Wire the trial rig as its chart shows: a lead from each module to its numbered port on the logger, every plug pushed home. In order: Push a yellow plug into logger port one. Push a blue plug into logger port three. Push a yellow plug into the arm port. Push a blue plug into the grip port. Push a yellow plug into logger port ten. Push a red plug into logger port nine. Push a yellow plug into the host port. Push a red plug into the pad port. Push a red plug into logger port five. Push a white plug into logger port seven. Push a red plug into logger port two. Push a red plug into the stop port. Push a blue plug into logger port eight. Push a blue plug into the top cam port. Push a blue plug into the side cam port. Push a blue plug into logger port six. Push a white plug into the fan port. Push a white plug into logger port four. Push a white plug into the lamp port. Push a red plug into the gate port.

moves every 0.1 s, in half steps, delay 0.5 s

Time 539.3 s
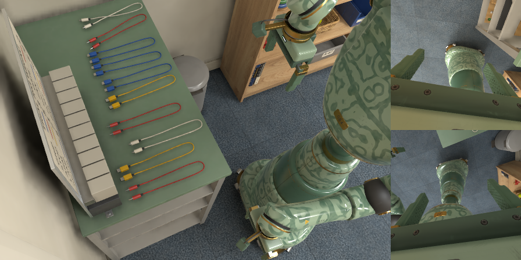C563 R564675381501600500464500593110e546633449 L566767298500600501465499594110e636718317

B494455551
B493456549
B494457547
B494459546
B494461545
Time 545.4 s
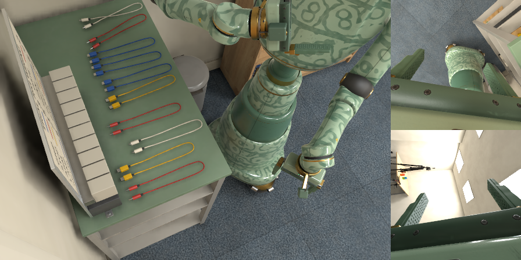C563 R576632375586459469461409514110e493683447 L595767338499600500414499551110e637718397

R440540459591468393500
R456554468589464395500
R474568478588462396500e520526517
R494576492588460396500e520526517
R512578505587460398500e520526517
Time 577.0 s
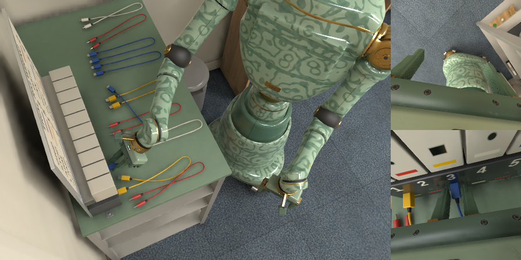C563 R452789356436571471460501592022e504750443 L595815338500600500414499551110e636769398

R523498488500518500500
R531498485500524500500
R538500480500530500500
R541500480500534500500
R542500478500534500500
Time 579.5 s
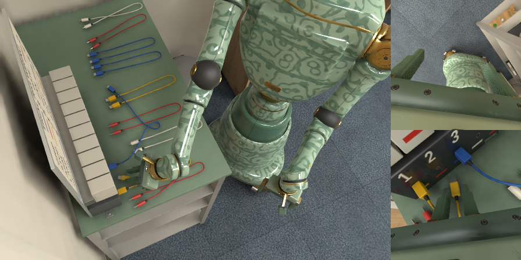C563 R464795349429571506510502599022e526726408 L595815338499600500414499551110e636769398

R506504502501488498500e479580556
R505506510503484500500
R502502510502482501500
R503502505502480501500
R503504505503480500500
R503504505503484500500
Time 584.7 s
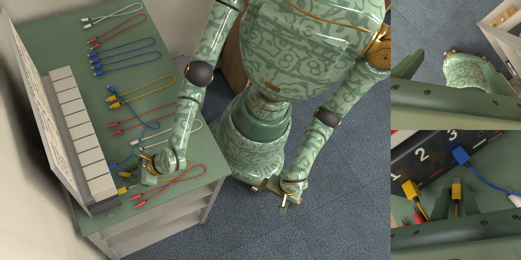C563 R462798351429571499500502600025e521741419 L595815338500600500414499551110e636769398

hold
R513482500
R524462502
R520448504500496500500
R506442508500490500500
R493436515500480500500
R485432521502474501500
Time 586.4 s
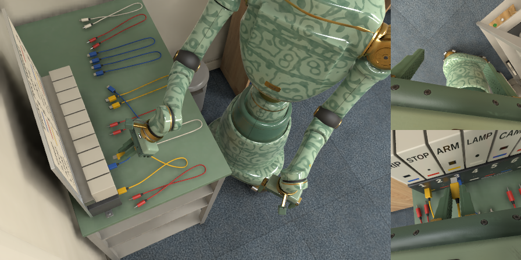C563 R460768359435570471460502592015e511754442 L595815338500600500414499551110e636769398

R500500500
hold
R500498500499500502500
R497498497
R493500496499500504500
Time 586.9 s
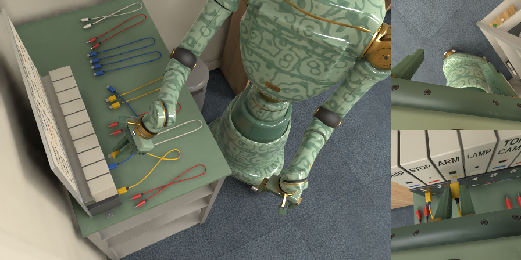C563 R457768359435570470459502591015e509752442 L595815338500600500414499551110e636769398

R488500495
R485500495
R484498494
R485498493
R485498493
R481500492
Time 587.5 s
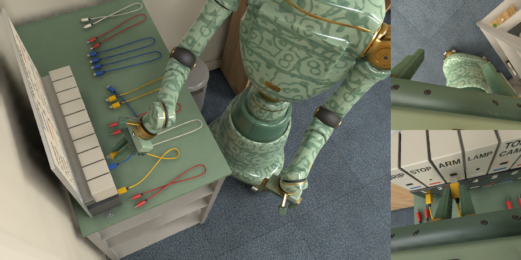C563 R455768358434568470459501591015e508752442 L595815338500600500414499551110e636769398

R479500490
R477500491
hold
hold
R488500495
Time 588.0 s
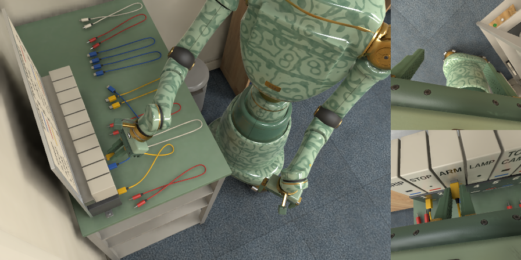C563 R453768357434569470460501591015e507750440 L595815338499600500414499551110e636769398

R494500498
R498500499
R502500501
hold
R502500501
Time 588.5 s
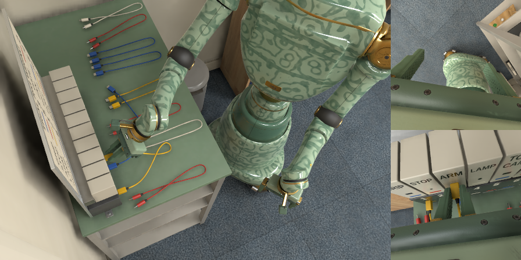C563 R452768356435569470459501591015e507749439 L595815338499600500414499551110e636769398

hold
hold
R502500501500500500510
R502500501500500500507
hold
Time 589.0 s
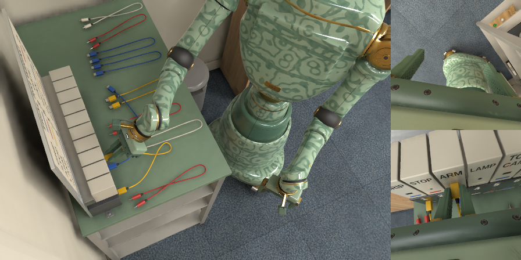C563 R452768356434568469459501591015e507750440 L595815338500600500414499551110e636769398

hold
R504490501500500497500
R512474505
R514468512500502497500e501500498
R511474518501504498500
R504484527501510498500
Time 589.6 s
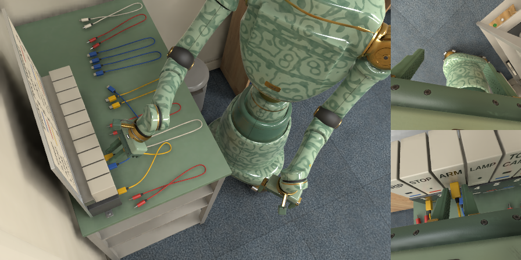C563 R452768356434568469459501591022e507750440 L595815338500600500414499551110e636769398

R499492538501518498500
R496502554500526500500
R494516571500532500500
R490526583500536500500
R490532586500538500500e521528528
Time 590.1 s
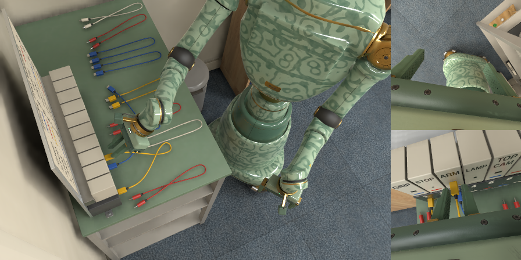C563 R454762360434570472462502593022e508751440 L595815338499600500414499551110e636768398

R491534584500538500500
R491534584500538500500
R493532586500538500500
R493532586502538501500
R494534584502538501500
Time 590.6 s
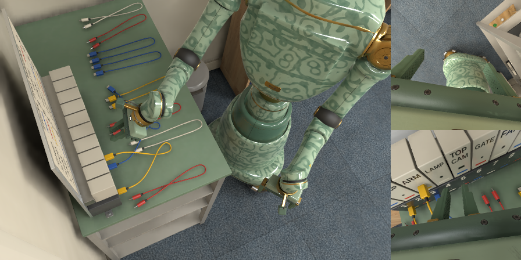C563 R452767378429570491489503599022e514757445 L595815338500600500414499551110e636769398

R494534584500538500500e517514523
R494534584500536500500
R493532586500536500500
R495534583501538498500
R497534581501538498500
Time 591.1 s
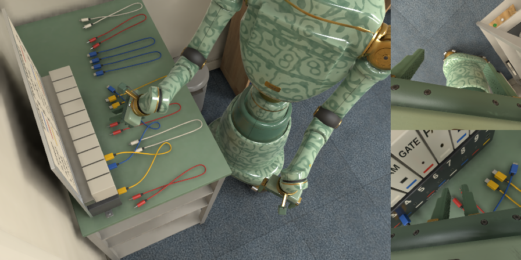C563 R450775400430570514523503597022e520763452 L595815338499600500414499551110e636769398

R496530578500534500500
R497526571500530500500e505506515
R498518548500522500500
R499510523
R500502506
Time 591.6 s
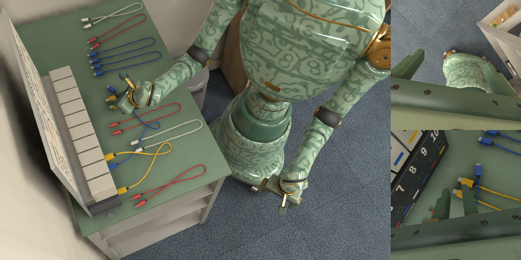C563 R448785422440571536554503584022e525766456 L595815338499600500414499551110e636769398

hold
hold
R500500500500502500500
R499502502
R492510509498500499500
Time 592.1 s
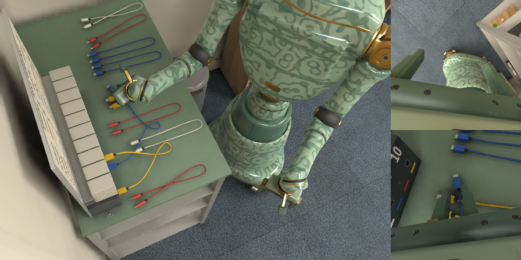C563 R447789433446571545566503575022e526767459 L595815338500600500414499551110e636769398

R484518515497500495500
R482524519492500491500
R484522515491500489500
R488520511491500492500
R489516509494500495500
R491516508
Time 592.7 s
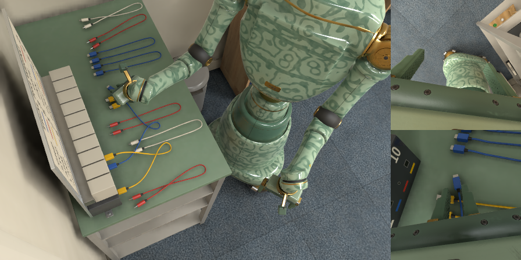C563 R445791434448572545567502574022e524767460 L595815338499600500414499551110e636769398

R492514509
R495508506
hold
hold
R500500500500500500478
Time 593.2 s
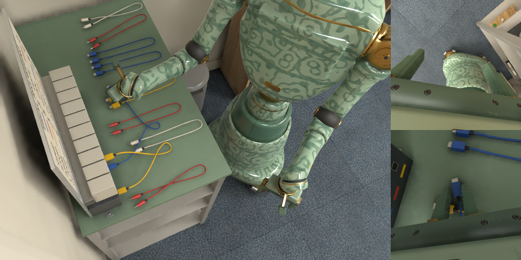C563 R442796437452578540567503574022e522766462 L595815338499600500414499551110e636769398

hold
hold
R502500501
hold
hold
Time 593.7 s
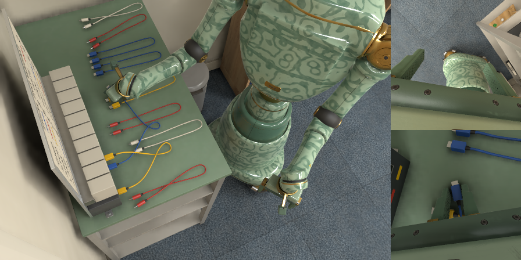C563 R441797438452578540567503574020e521766463 L595815338500600500414499551110e636769398

hold
R505482497506500508500
R511460491512500513500
R511436481511498512500e503498484
R509418477506494508500
R508404472503490503500
R509400471502490501500
R509412468500492500500
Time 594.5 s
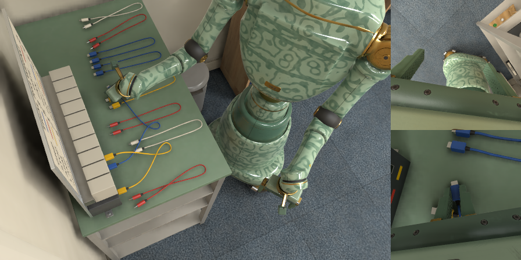C563 R442795437450575543567503574015e523767462 L595815338500600500414499551110e636769398

R509430465500492500500e492484459
R509452458502486501500
R513468445502480501500
R518484426500474500500
R522492406500468500500
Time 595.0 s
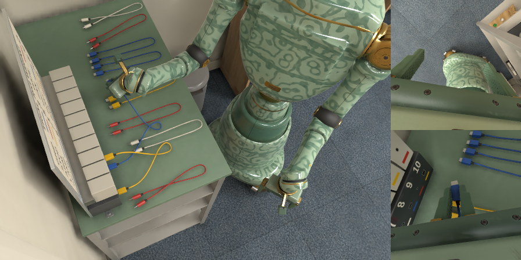C563 R444773431443571541561503579015e523764452 L595815338500600500414499551110e636769398

R524496394500464500500
R525496390500462500500e491488479
R527496389498460499500e487484481
R528498387498460499500e487482478
R529498386498462499500e485478474
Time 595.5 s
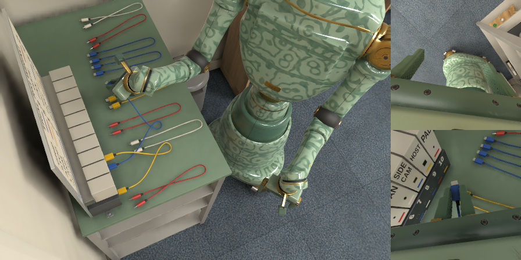C563 R448763415437570532547503588015e523761445 L595815338500600500414499551110e636769398

R529496388500462500500
R529496388498460499500
R531496387498460499500
R531500387497460500500
R529506388497460500500
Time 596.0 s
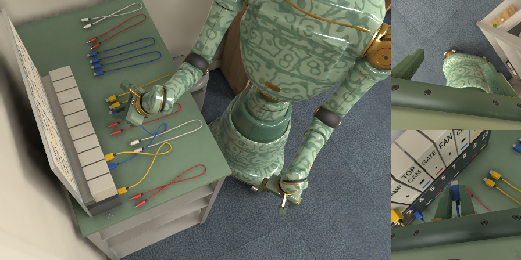C563 R455763386430570509515502599015e520757439 L595815338500600500414499551110e636769398

R526520396498464499500
R522528409498468499500
R516524435498476499500e485476484
R508516460498484499500
R494508476498492499500
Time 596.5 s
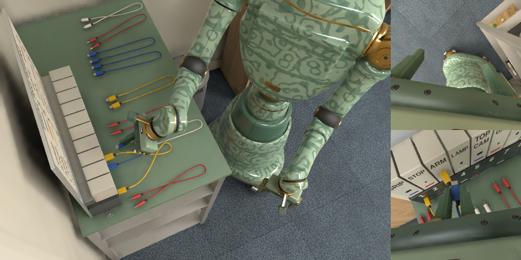C563 R463762357430570485481501598015e517749430 L595815338500600500414499551110e636769398

R486502486
R488500492
hold
hold
hold
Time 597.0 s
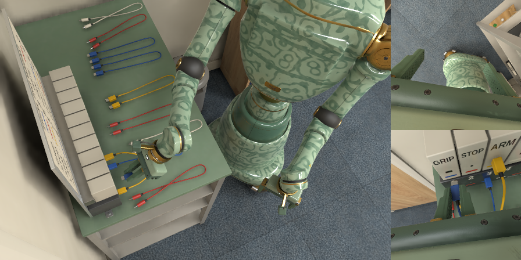C563 R467768339435570471460501592015e514742424 L595815338500600500414499551110e636769398

hold
R494500500
R490500497499500502500
R485498495
R485498495
R485498495
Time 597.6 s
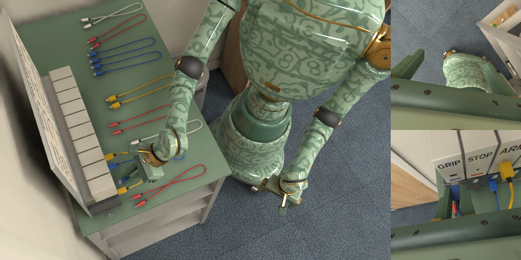C563 R465768337436570470460502592015e513741424 L595815338499600500414499551110e636769398

R485498493
R485498493
R482498493
R484498494
hold
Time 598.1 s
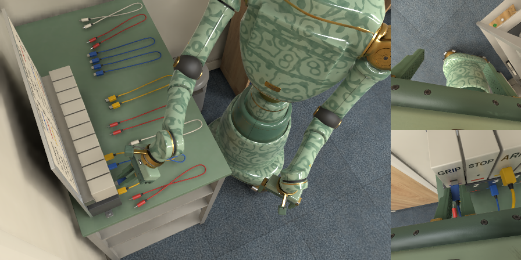C563 R462768336435570470460502592015e512739423 L595815338499600500414499551110e636769398

R491498498
hold
hold
hold
R487498497
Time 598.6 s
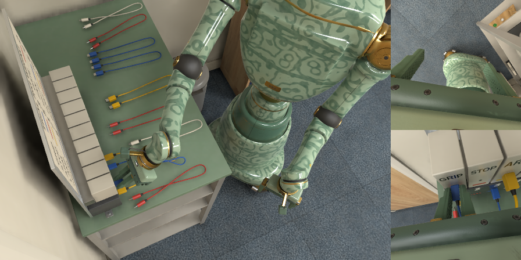C563 R460768335436571470460502592015e512737421 L595815338499600500414499551110e636769398

R484498494
hold
hold
hold
R488498495
R493498499
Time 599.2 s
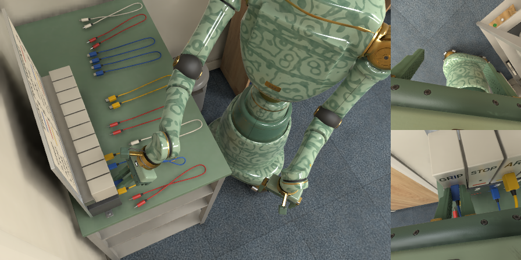C563 R460768335436571470460502591015e512736421 L595815338499600500414499551110e636769398

R497498500
R502498501
R503498503
hold
hold
R502498501500500500510
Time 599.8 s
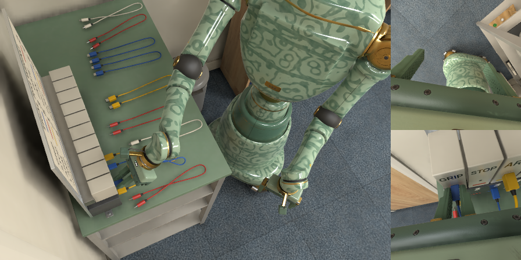C563 R460768335436571470460502591015e512737421 L595815338499600500414499551110e636769398

R503498503500500500507
hold
hold
R499496502
R506484505
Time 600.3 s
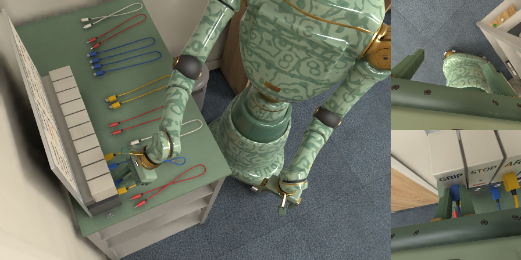C563 R460768335435570469460503591016e512738422 L595815338500600500414499551110e636769398

R512472508501500498500
R512474513
R507482522
R499490541500498500500
R493494560e484538552
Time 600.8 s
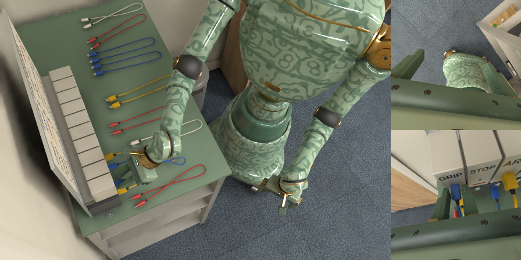C563 R461767335435570469460503591022e512738422 L595815338500600500414499551110e636769398

R488498582500496500500e479546571
R487500599502496501500e481550587
R486502609502496501500
R485506610500496500500
R483518609501496498500
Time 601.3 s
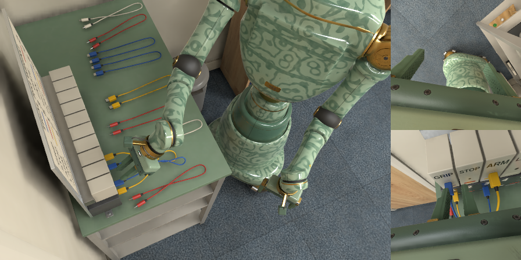C563 R462762344436570469458503591022e511744429 L595815338499600500414499551110e636769398

R483530606501496498500
R486540603500494500500e485518616
R486544603e484508623
R486546606501496498500
R484544605501494498500
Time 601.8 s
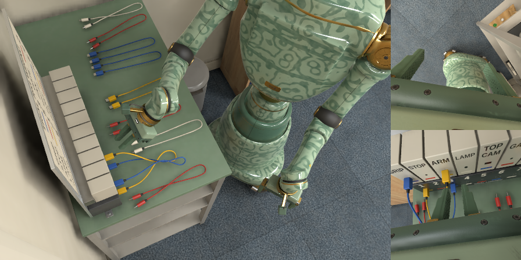C563 R458763371437570466454502589022e507756454 L595815338499600500414499551110e636768398

R486544603
R487544605500496500500
R487544605502494501500
R486542603
R488540595500496500500
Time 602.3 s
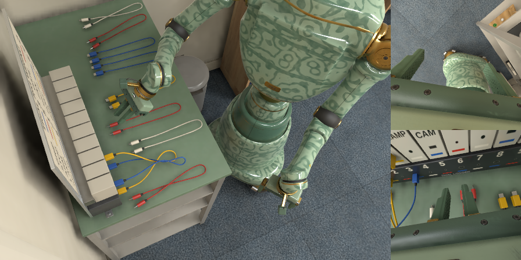C563 R454774398439570463450502586022e504757486 L595815338499600500414499551110e636769398

R489532580500496500500
R494518547
R499506517
hold
R500500500
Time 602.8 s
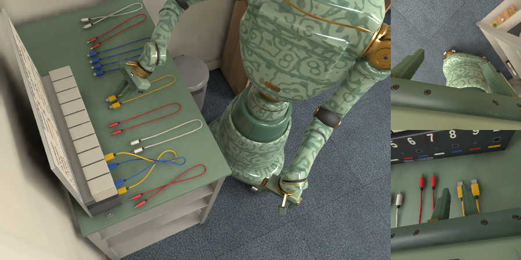C563 R451785424440569460446502584022e506747515 L595815338499600500414499551110e636769398

hold
R495506496500506500500
R491514492500512500500
R486524488500510500500
R482528487500506500500
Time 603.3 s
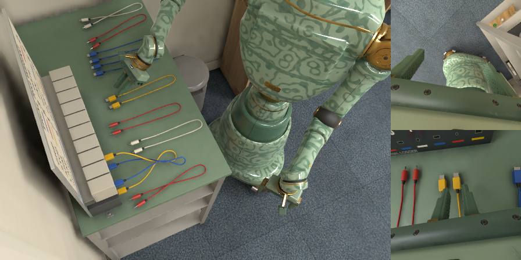C563 R450788430441569459445501583022e508744520 L595815338500600500414499551110e636769398

R482526490
R485520493
R490516494
R490514494
hold
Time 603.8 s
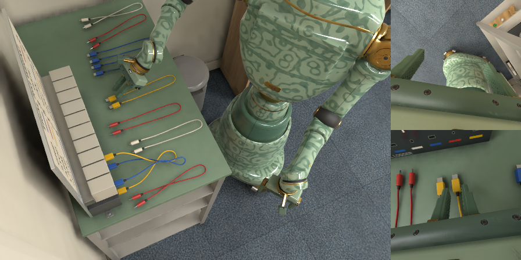C563 R447792428438570463450502587022e509749515 L595815338500600500414499551110e636769398

R498502499
R500502500500500500478
hold
hold
hold
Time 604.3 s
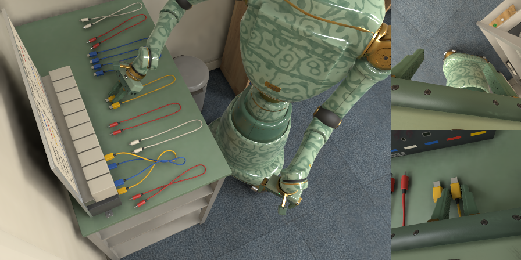C563 R444796426438569463451502587022e508751511 L595815338499600500414499551110e636769398

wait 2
R503484503e492488506
R506468505
R499460507
R487464510502502501500
R471462512500506500500
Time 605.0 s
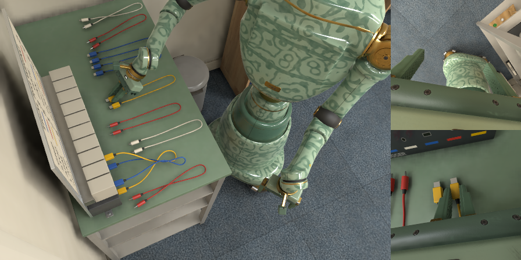C563 R444796426438569463451502587015e508751511 L595815338499600500414499551110e636769398

R460462513500506500500
R454472514500506500500
R451486514500508500500
R450504515500508500500
R449516514500508500500
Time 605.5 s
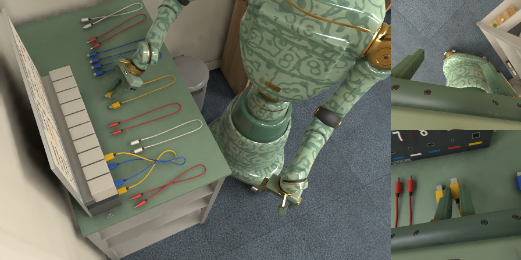C563 R443789428438569464451501587015e505746514 L595815338500600500414499551110e636769398

R455520506
R466516497
R480508496
hold
hold
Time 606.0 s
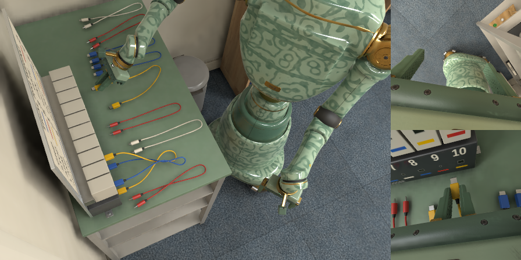C563 R430785431436570468457502590015e500744511 L595815338499600500414499551110e636769398

hold
R494500498
R487500494499502502500
R484498491
R484498491
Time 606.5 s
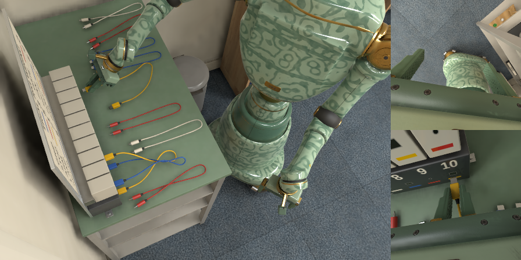C563 R424788431435570469459502591015e498744509 L595815338500600500414499551110e636769398

R484498494
R482498493
R478498492
R477498491
hold
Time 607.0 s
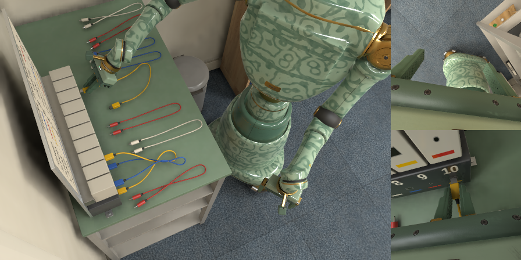C563 R420788429435569470460502591015e497744506 L595815338499600500414499551110e636769398

R487498494
R490498497
R494498498
R500498500
R503498500
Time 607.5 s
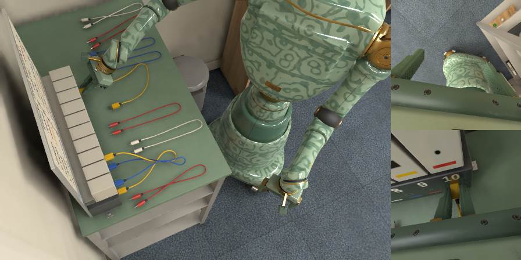C563 R418788429435570470459502591015e495744504 L595815338499600500414499551110e636769398

R504498501
hold
hold
R503498500500500500510
R503498500500500500507
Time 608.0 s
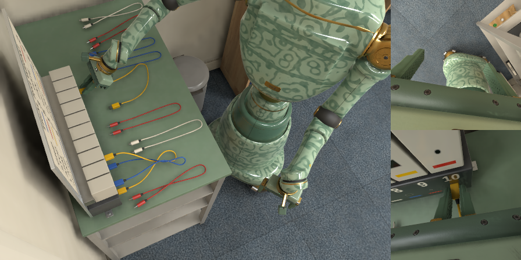C563 R418788429435569470459502591015e496744504 L595815338500600500414499551110e636769398

hold
R502500501
R502498501
R507484504e495488512
R513472509
R513472516
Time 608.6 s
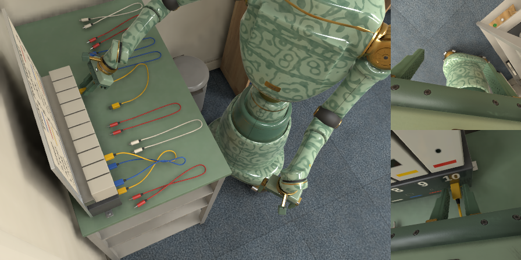C563 R419788429434569469459502591022e496744505 L595815338499600500414499551110e636769398

R511482525501498498500
R508492541501494498500
R506498558500490500500
R508502583500486500500
R510502603500484500500
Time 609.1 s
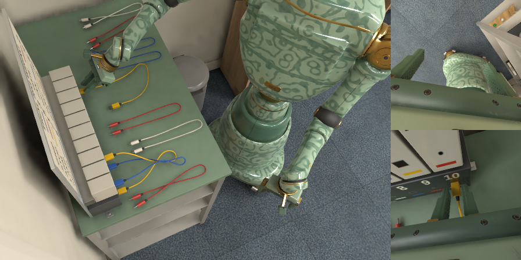C563 R421784430434569469459502591022e496742508 L595815338499600500414499551110e636769398

R512502610500482500500
R510502611502482501500
R512504610502482501500e539446559
R512504610501482498500e539452549
R512506610501484498500e539458541
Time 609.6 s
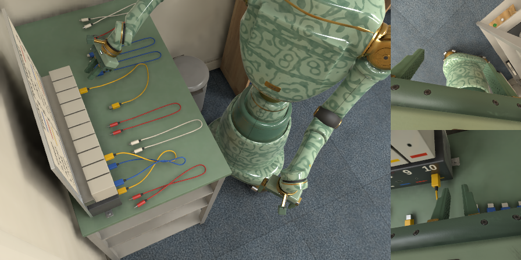C563 R423783447438569463450502587022e500731525 L595815338499600500414499551110e636769398

R510508608502484501500e544482532
R509518597502486501500e554532517
R508524577500486500500e554562501
R508518541e534550494
R505508512500496500500
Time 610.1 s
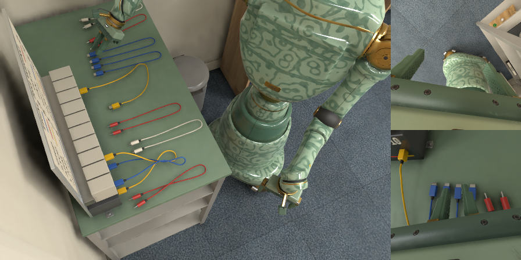C563 R426785478445570453436501577022e510717540 L595815338499600500414499551110e636768398

hold
hold
R489514491e492520485
R478528479e485540471
R478532476
